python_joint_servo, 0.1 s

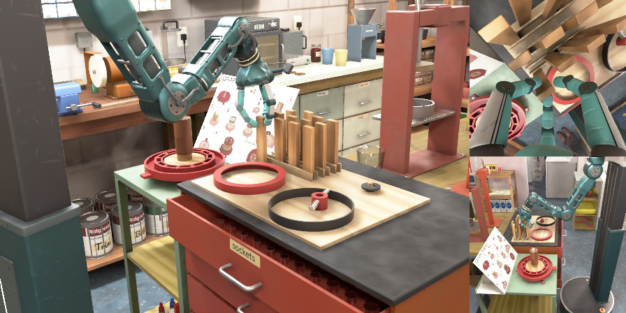R joints 4 23 104 -1 -93 157, 525 -73 134, -7 -25 -97, -97 -21 13, 25, tips 0 -21 152, 18 10 152, -18 10 152. Torso joints 834. Base. Camera -541 -871 481, 73 61 -32, 63 -77 -4
arm.servo_j([0.078, 0.404, 1.824, -0.009, -1.623, 2.745])
arm.gripper.move(0.025)
arm.move_thumb(0.000, -0.021, 0.152)
arm.move_index(0.018, 0.010, 0.152)
arm.move_middle(-0.018, 0.010, 0.152)
torso.move(0.834)
base.move(0.000, 0.000, 0.000)

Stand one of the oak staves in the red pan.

arm.servo_j([0.078, 0.401, 1.829, -0.009, -1.624, 2.745])
arm.move_thumb(0.000, -0.021, 0.153)
arm.move_middle(-0.018, 0.011, 0.152)
